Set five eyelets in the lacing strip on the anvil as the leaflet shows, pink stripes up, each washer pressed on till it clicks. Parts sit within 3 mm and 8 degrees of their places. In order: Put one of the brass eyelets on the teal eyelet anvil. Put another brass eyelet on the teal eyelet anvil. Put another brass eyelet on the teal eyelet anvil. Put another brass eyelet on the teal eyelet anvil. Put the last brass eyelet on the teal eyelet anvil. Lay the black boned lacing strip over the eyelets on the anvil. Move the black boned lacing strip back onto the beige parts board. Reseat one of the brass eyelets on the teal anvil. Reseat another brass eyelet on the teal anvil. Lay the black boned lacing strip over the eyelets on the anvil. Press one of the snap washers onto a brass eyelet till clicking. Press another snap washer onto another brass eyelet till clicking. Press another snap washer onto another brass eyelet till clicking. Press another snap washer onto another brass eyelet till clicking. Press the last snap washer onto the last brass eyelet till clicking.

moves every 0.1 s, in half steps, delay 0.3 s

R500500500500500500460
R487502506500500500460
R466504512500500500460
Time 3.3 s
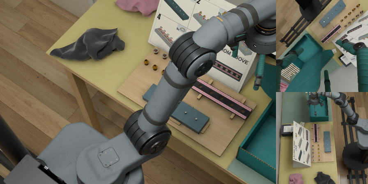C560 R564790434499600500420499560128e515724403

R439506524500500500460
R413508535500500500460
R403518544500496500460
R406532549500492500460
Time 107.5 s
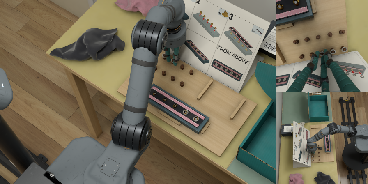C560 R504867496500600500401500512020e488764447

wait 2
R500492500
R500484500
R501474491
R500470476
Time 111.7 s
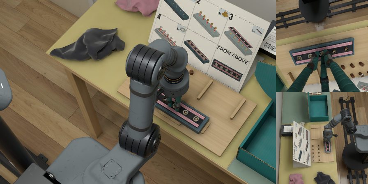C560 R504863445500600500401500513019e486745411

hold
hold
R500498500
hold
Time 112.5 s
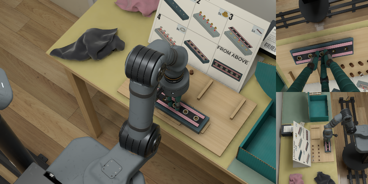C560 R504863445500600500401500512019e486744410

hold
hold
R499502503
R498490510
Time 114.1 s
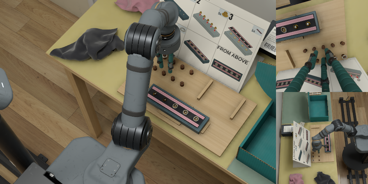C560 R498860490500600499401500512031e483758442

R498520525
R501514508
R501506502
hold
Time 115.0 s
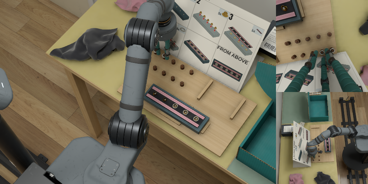C560 R496864502500600500401500512031e482765450

R500510500
R500506500
hold
hold
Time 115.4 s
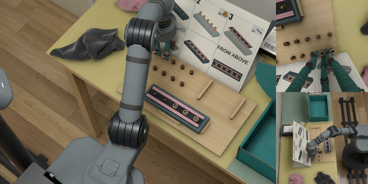C560 R496866502500600500401500512027e483766451

R500500500500500500484
hold
hold
hold
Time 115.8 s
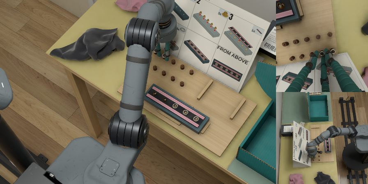C560 R496867502500600500401500512023e483766451

hold
hold
hold
hold
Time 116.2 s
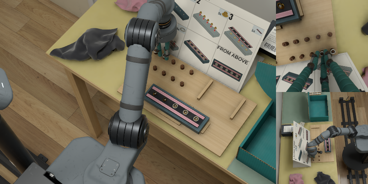C560 R496867502500600500401500512019e483766451

R500492500
R499484498
R500474489
R500468476
R499476446
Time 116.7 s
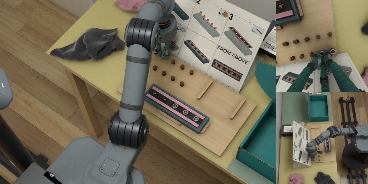C560 R496866502500600500401500512019e482765451

R497488416
R498496399
R498498394
R497500392
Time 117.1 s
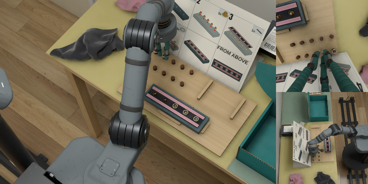C560 R496861494501600501401501512019e482757441

R495502393
R497500397
R498500405
R499504426
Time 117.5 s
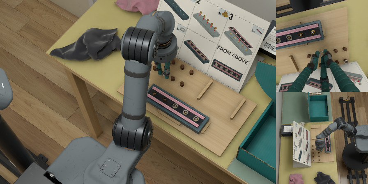C560 R496860472501600501401501512019e482748425

R498508451
R499508477
hold
hold
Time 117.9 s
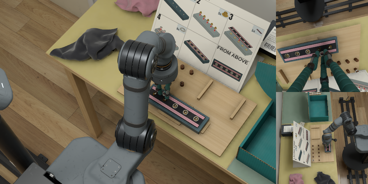C560 R495861453501600501401500512019e481744414

hold
hold
hold
hold
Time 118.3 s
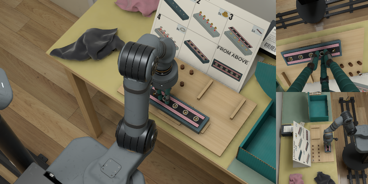C560 R495861452500600500401500512019e481744414

R500502500
R500504500
R500506500
R498508501
R498508501
R500506500
R500504500
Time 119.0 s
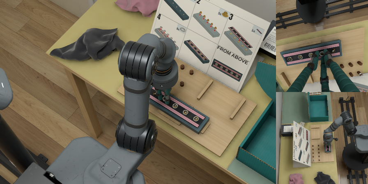C560 R495862452500600500401500512019e482745415

hold
hold
R500508500
R500512500
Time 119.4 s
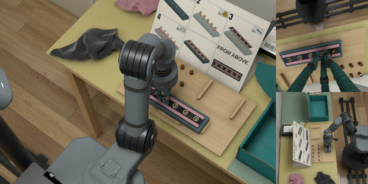C560 R495863452501600500401500512019e482745415

R500516500
R500520500
R500520500
R500516500
R500506500
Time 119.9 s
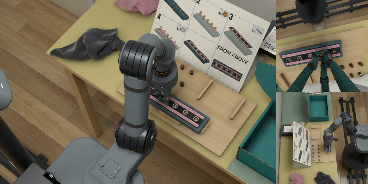C560 R495864452501600500401501512019e482745416

R500494500
R500492500
hold
hold
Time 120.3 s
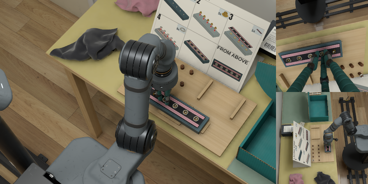C560 R495864452500600500401500512019e482745415

hold
hold
R500504500
R500510500500500500511
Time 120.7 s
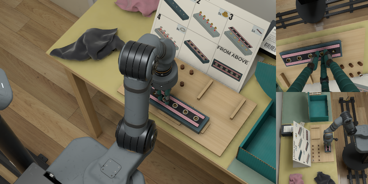C560 R495863452500600500401500512019e482745415

hold
hold
hold
R499502503
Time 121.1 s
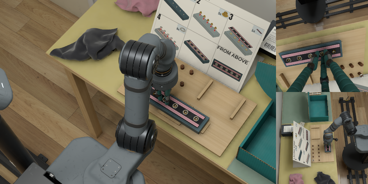C560 R495864452500600500401500512021e482745416

R498490510
R498478525
R494480557
R489492585
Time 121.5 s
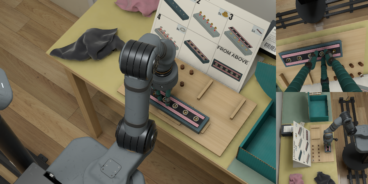C560 R495863452500600500401500512030e482745415

R487500601
R487502606
R487500606
R489500607
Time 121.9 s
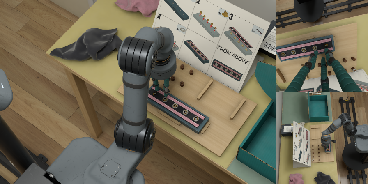C560 R493860466500600499401500512030e480748426

R488500608
R489500605
R489502592
R491506576
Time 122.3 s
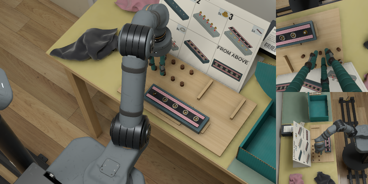C560 R490860489500600499401500512030e479757442

R495514550
R498520525
R501514508
R501506502
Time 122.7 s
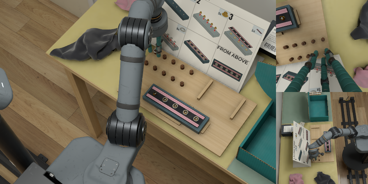C560 R488861507500600499401500512030e477767454

hold
hold
hold
R500508500500500500496
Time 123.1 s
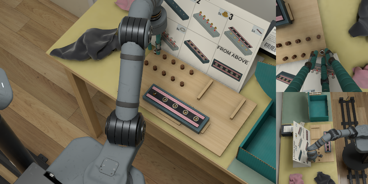C560 R488864509500600500401500512030e477768455

R500514500
R500514500
R501510502
hold
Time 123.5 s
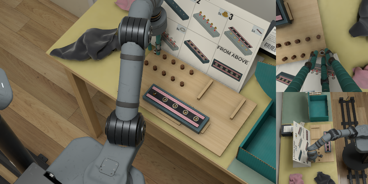C560 R488865509500600500401500512027e477769455

R500502500
R500500500500500500484
hold
hold
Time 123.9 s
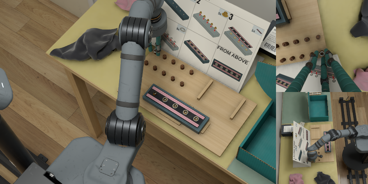C560 R488867509500600500401500512026e477769456

hold
hold
hold
hold
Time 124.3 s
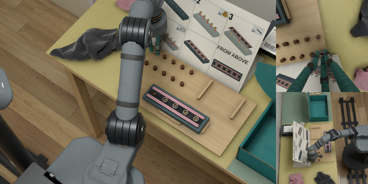C560 R488867509500600500401500512020e477769456

hold
R500492500
R499484498
R500474489
R499470477
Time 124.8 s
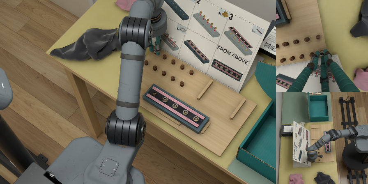C560 R488867509500600500401500512019e477769456

R499476446
R497488416
R496496399
R496498395
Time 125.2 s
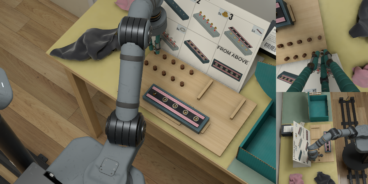C560 R488861505500600500401500512019e477763450

R495500393
R495500393
R497500397
R496502406
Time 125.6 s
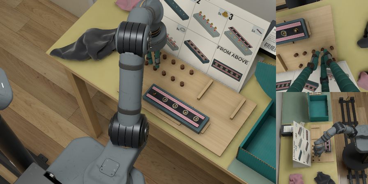C560 R487860481501600501401501512019e477751434

R497506427
R497508453
R499506478498500501500
R499504494
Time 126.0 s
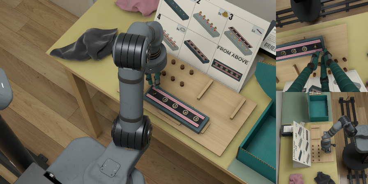C560 R487861461501600501401500512019e477745420

hold
hold
hold
hold
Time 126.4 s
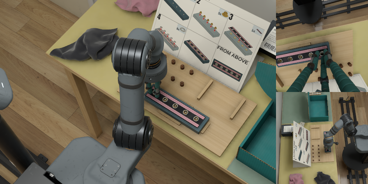C560 R486862458500600500401500512019e477745418

hold
R500502500
hold
R500506500
R500510500
R500510500
R500506500
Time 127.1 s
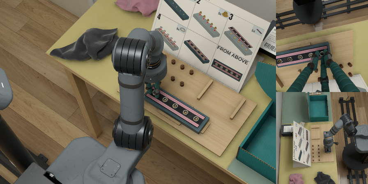C560 R486862459500600500401500512019e477745419

hold
hold
R500508500
R500512500
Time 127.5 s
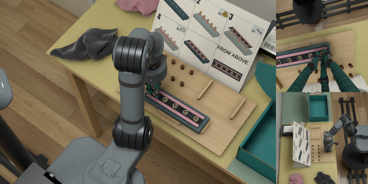C560 R486863458500600500401500513019e477745420

R500516500
R500520500
hold
hold
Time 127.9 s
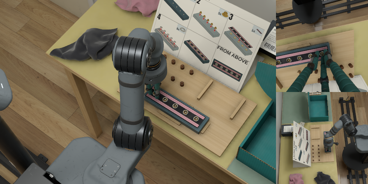C560 R486864458500600501401500512019e477745420

R500506500
R500494500
R500492500
hold
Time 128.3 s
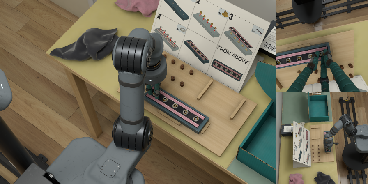C560 R486864458500600500401500512019e477746420

hold
hold
hold
hold
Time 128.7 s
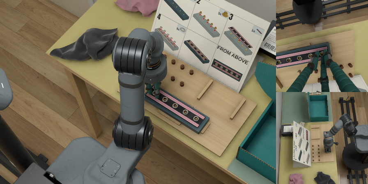C560 R486863458500600500401500512019e477745419

R500506500
R500512500500500500511
hold
hold
hold
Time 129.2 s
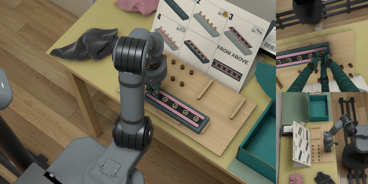C560 R486864458500600500401500513020e477746420

R500502500
R502484499
R504458498500500500540
R516432497500500500540e490486456
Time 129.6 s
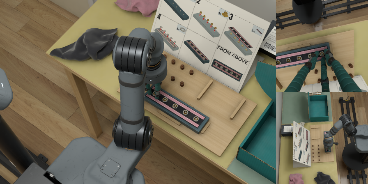C560 R486864458500600500401500513029e477746420

R532420497500500500540
R543416499500500500538
R551418498
R542436497497500499500
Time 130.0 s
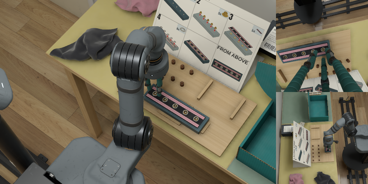C560 R490851458500600501401500512042e476743411

R528460499
R513482501
hold
hold
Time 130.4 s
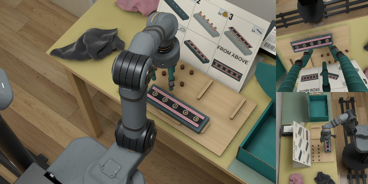C560 R498837458500600501401500512072e478742406

hold
R500500500
hold
hold
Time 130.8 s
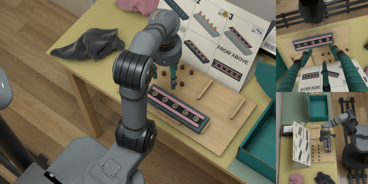C560 R499836458500600500401500512072e478742406

hold
hold
hold
hold
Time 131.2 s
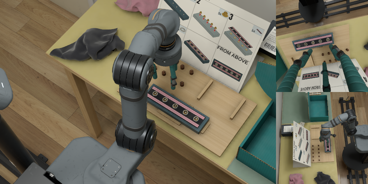C560 R499836458500600500401500512072e478742406

hold
hold
hold
hold
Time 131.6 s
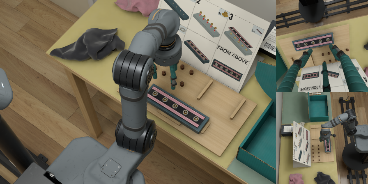C560 R499836458500600500401500512072e478742406

done
